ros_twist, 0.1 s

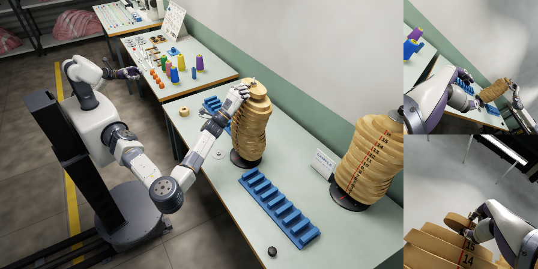R 560 -455 431, 100 -7 -7, 6 -2 100, 9, tips 17 30 124, 17 62 126, 7 45 63, -11 43 56, -22 42 51. L 395 252 282, 0 -100 1, -100 0 -8, 44, tips 15 -17 125, 23 -76 126, 6 -77 125, -10 -40 66, -21 -39 59. Base. Camera -110 -998 998, 44 58 -69, 76 -65 -6

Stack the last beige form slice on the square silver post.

right_twist: {linear: {x: 0.000, y: 0.000, z: 0.000}, angular: {x: 0.00, y: 0.00, z: 0.00}}
right_gripper: {position: 0.012}
right_thumb: {thumb_x: -0.001, thumb_y: -0.024, thumb_z: 0.001}
right_index: {index_x: 0.006, index_y: 0.024, index_z: 0.002}
right_middle: {middle_x: 0.000, middle_y: 0.000, middle_z: 0.000}
right_ring: {ring_x: 0.000, ring_y: 0.000, ring_z: 0.000}
right_little: {little_x: 0.000, little_y: 0.000, little_z: 0.000}
left_twist: {linear: {x: 0.000, y: 0.000, z: 0.000}, angular: {x: 0.00, y: 0.00, z: 0.00}}
left_gripper: {position: 0.045}
left_thumb: {thumb_x: 0.000, thumb_y: 0.000, thumb_z: 0.000}
left_index: {index_x: 0.000, index_y: 0.000, index_z: 0.000}
left_middle: {middle_x: 0.000, middle_y: 0.000, middle_z: 0.000}
left_ring: {ring_x: 0.000, ring_y: 0.000, ring_z: 0.000}
left_little: {little_x: 0.000, little_y: 0.000, little_z: 0.000}
cmd_vel: {linear: {x: 0.000, y: 0.000}, angular: {z: 0.00}}
